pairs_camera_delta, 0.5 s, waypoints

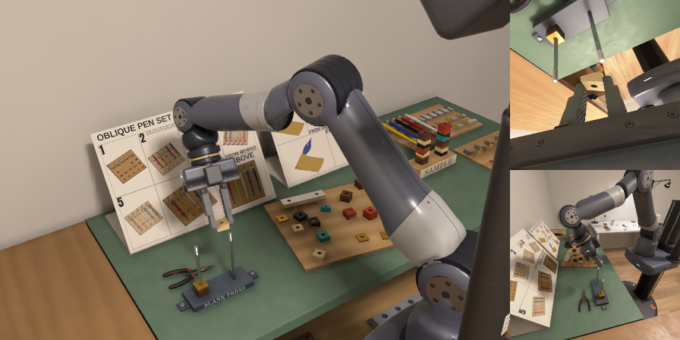R -70 103 1163, 24 97 2, 93 -24 29, 25. Base. Camera 876, -4 -85 -52

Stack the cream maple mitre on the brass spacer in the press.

position x=-53 y=+34 z=-17 rotation rx=-0.7 ry=-8.3 rz=-5.0 grip=-25 | base forward=+0 left=+0 turn_left=+0.0
